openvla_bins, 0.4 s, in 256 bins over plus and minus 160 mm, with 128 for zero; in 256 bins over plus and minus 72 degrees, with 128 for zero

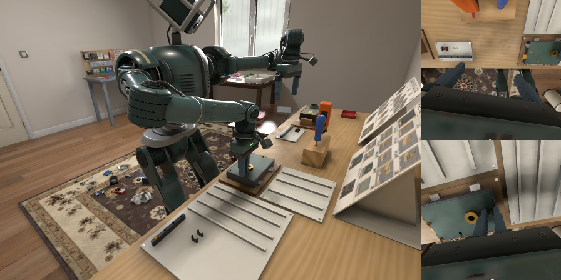R 113 105 730, 3 91 42, -61 35 -71, 14. L 314 -189 885, 3 90 42, -77 29 -57, 110. Base. Camera 454, -3 -91 -42

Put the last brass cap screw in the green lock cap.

97 125 94 128 128 128 32 128 128 128 128 128 128 255 128 128 128
